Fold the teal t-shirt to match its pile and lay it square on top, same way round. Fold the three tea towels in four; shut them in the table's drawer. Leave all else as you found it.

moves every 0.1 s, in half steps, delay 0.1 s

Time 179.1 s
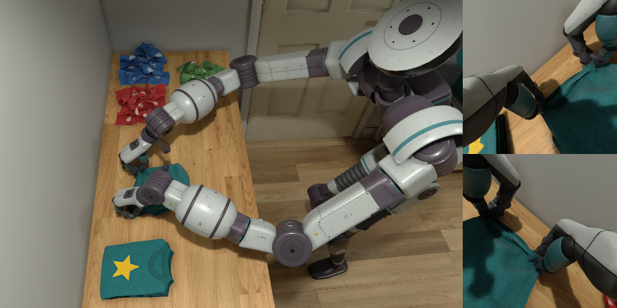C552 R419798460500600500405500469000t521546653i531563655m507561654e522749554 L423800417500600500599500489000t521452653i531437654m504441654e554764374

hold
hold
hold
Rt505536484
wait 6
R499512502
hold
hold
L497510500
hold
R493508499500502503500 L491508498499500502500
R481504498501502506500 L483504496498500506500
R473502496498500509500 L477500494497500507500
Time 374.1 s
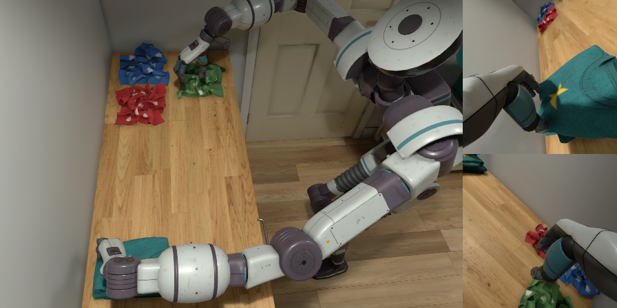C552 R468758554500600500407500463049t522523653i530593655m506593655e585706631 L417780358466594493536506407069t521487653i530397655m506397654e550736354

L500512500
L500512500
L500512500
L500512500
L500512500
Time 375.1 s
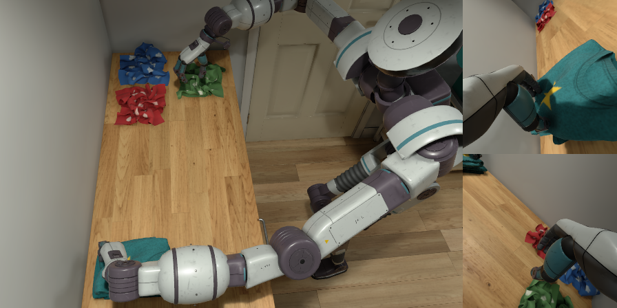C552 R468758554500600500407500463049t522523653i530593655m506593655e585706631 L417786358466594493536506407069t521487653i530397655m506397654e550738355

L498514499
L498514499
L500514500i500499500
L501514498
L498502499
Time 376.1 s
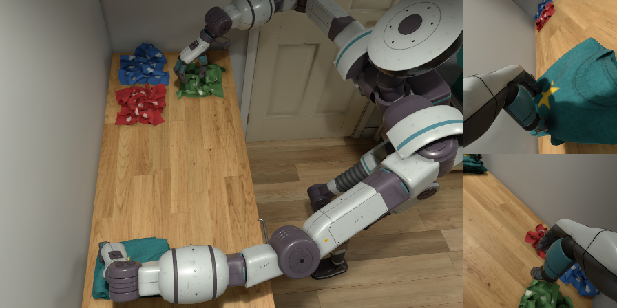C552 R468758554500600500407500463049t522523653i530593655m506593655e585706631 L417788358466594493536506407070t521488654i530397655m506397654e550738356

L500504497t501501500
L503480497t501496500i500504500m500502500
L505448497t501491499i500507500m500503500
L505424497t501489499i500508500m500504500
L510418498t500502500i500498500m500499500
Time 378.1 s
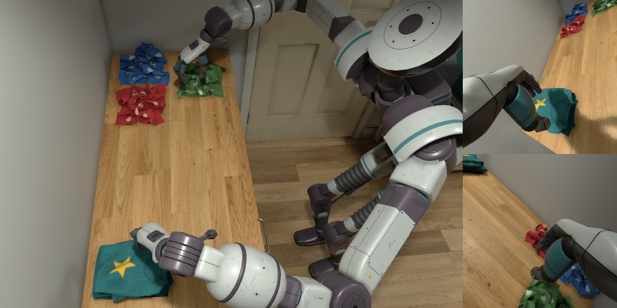C552 R468758554500600500407500463049t522523653i530593655m506593655e585706631 L455752358491600498573505431070t521487653i530397655m506397654e579743327

L568528527511492512500t500494500i500504500m500504500
L592540533514488514500t500491500i500508500m500508500
L592536533516488515500t500489500i500510500m500510500
L589538536517490514500t500489500i500511500m500511500
L585540538517490514500t500491500i500511500m500511500e619540473
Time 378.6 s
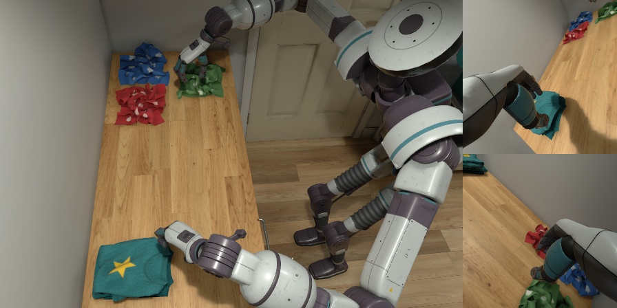C552 R468757554500600500407500463049t522523653i530593655m506593655e585706631 L472759365480598507577520439050t521477653i530406655m506406654e598754320

L585540538517490514500t500492500i500505500m500505500
L586540536516490515500t500498500i500505500m500505500
L588538535514490514500t500498500i500503500
L585538535516490513500t500497499i500505499m500502500
L580536534516490513500t500501500i500501500e614504489
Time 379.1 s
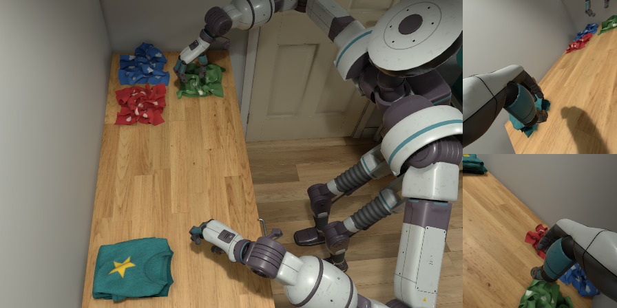C552 R468757554500600500407500463049t522523653i530593655m506593655e585706631 L494768375467593517578537450033t521469653i530416655m506416654e629763315

L579536533516492513500t500498500i500502500m500501500
L578538534512494514500t500502500i500499500m499500500
L578540537510496516500t500498500i500501500m500501500e607492501
L578540540511498519500t500499500i500499500e601458486
L580540541511498519500t500499500e594440478
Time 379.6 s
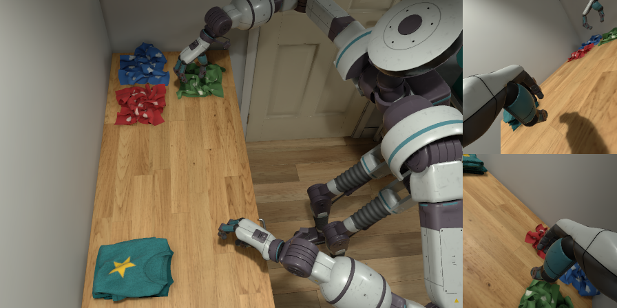C552 R468758554500600500407500463049t522523653i530593655m506593655e585706631 L511776383455586524576551460031t521468653i530418654m506416654e657764315

L581542540511498519500e589454492
L581542542511500519500e590486516
L581542542511500519500e595514538
L581544542511498519500
L575546537509494515500
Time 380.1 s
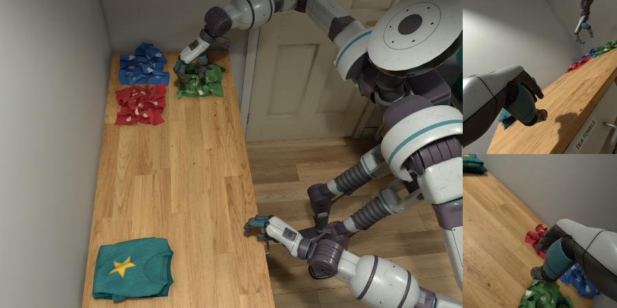C552 R468758554500600500407500463049t522523653i530593655m506593655e585706631 L533787394439573531566568467030t522467653i530417655m506417654e682757317

L566548533507492511500
L557552531504490508500
L556554530502488507500
L556554530502486504500
L557554531502486504500
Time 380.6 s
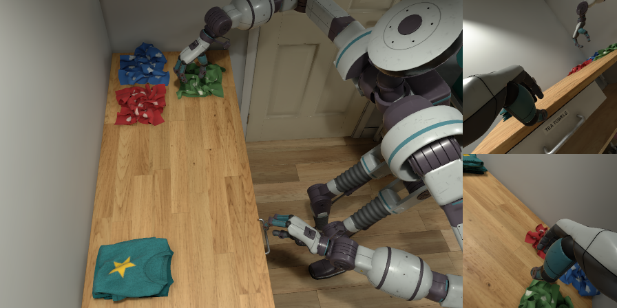C552 R467758554500600500407500463049t522523653i530593655m506593655e585706631 L549799402430566528561575476030t522467653i530417655m506417654e705768336

L544540522502490504500
L521520512
hold
L497502497
hold
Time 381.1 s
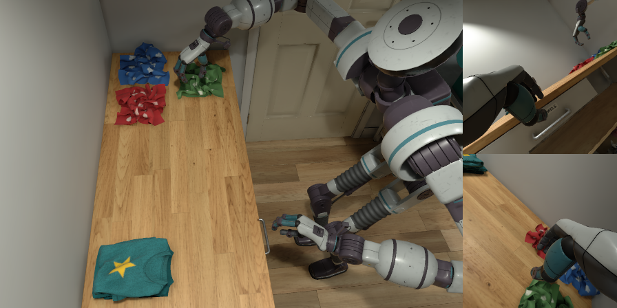C552 R468758554500600500407500463049t522523653i530593655m506593655e585706631 L556806406427564524561577480030t522467653i530417655m506417654e717771350

L499514502500494500500
L496536505500484500500
L492554507500478500500
L491558508500476500500
L487550507500482500500
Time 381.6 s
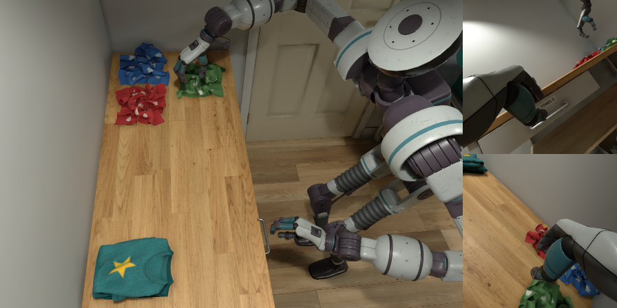C552 R468758554500600500407500463049t522523653i530593655m506593655e585706631 L555813407425564516563577487030t522467653i530417655m506417654e720778364

L481536505501490498500
L476526501
L476522501
L482518501498500499500
hold
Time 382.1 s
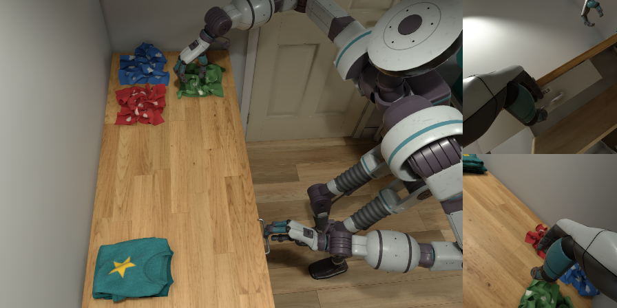C552 R467758554500600500407500463049t522523653i530593655m506593655e585706631 L550822408424564512564576491030t522467653i530417655m506417654e718787378

hold
L502500501
hold
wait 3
L501498498
hold
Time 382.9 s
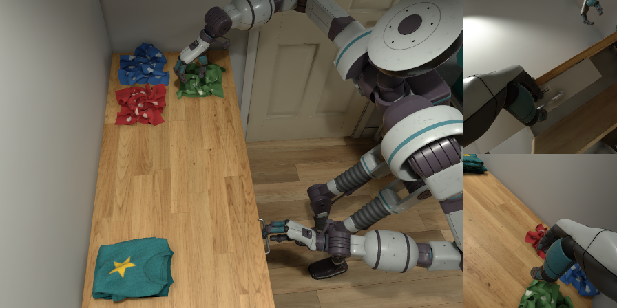C552 R468758554500600500407500463049t522523653i530593655m506593655e585706631 L549822408425565511564576491030t522467653i530417655m506417654e717788378

hold
hold
L499502502
L495506503
L490508502
L490508502
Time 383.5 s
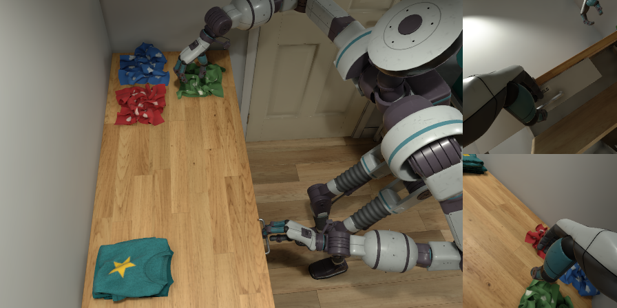C552 R468758554500600500407500463049t522523653i530593655m506593655e585706631 L549823408425565511564576491030t522467653i530417655m506417654e716789378

L492508501
L492506501
L492506501500500503500
L493504502
L497502500500500500500
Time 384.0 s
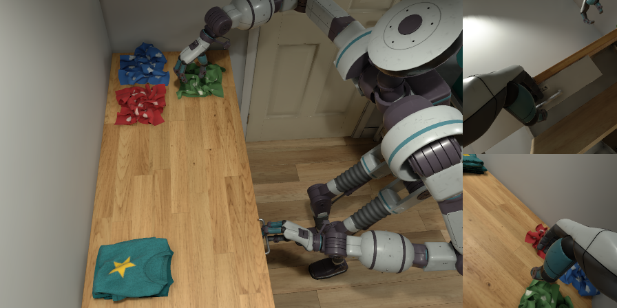C552 R468758554500600500407500463049t522523653i530593655m506593655e585706631 L547824408424564511563577491029t522467653i530417655m506418654e714790378

Lm499498501
hold
Lt500499500i500502500m500500501
Lt500496500i500505500m500504500
Lm500505500
Lt500496500i500505500m500505500
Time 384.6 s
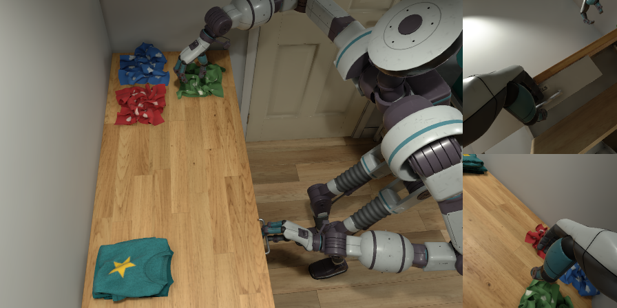C552 R468758554500600500407500463049t522523653i530593655m506593655e585706631 L547824408424564511563577491024t522465653i530420655m506420654e714791378

Lt500497500i500505500m500505500
Lt500497500i500505500m500505500
Lt500497500i500505500m500505500
Lt499497500i500505500m500505500
Lt499496500i500505500m500505500
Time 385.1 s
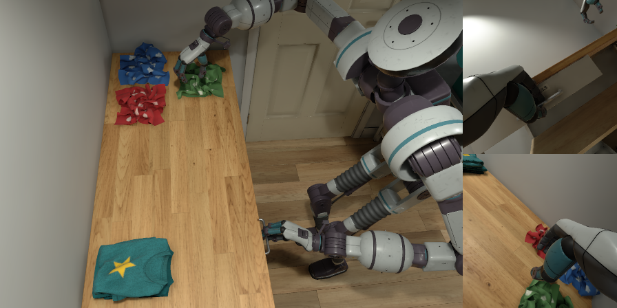C552 R468758554500600500407500463049t522523653i530593655m506593655e585706631 L546824408424564511563577491013t522461653i530427655m506427654e714791378

Lt500496500i500506500m500505500
Lt500501500i500501500m500505500
L500502500t501488496i500509496m500503498
Lt502476491i499517492m500505496
Lt504466486i499523489m501508494
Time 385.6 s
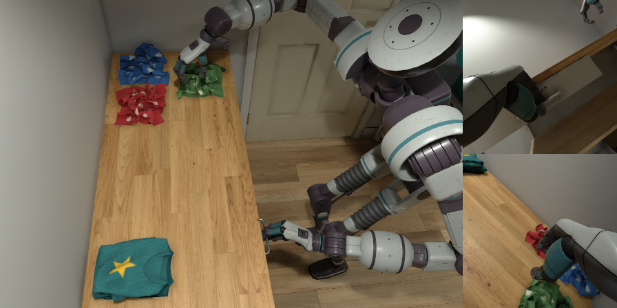C552 R468758554500600500407500463049t522523653i530593655m506593655e585706631 L546824408424564511563577491005t522458653i530430655m506434654e714791378

Lt503468487
Li501523490m501508496
Li503523490
hold
hold
hold
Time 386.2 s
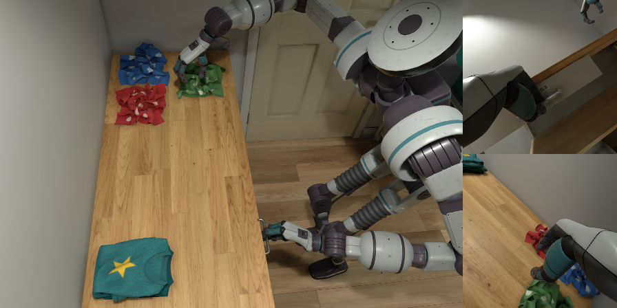C552 R468758554500600500407500463049t522523653i530593655m506593655e585706631 L546825408424564511564577491003t522456652i528431654m506434653e714791378

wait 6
L504498501
L510498503
L515498504
L519498505
L520498503
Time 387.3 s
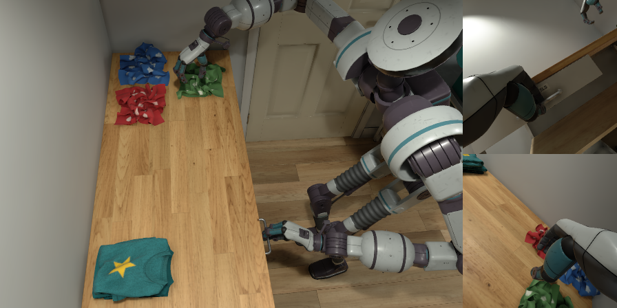C552 R467758554500600500407500463049t522523653i530593655m506593655e585706631 L548825408424564511564577491003t522456652i528430654m506434653e715790379

L520498503
L526498506
L541498507
L552498509
L557498510
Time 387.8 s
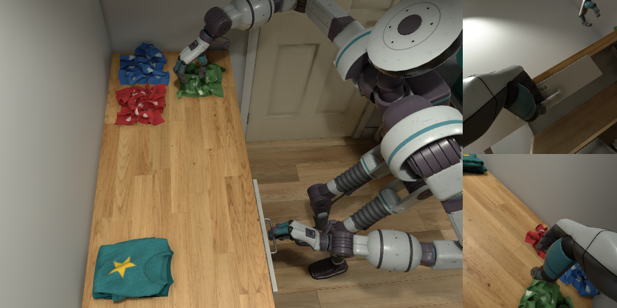C552 R467758554500600500407500463049t522523653i530593655m506593655e585706631 L555825409424564511564577491003t522455652i528430654m506434653e720786379

L557498510
L557500510
L557498510
L557498510
L555500511
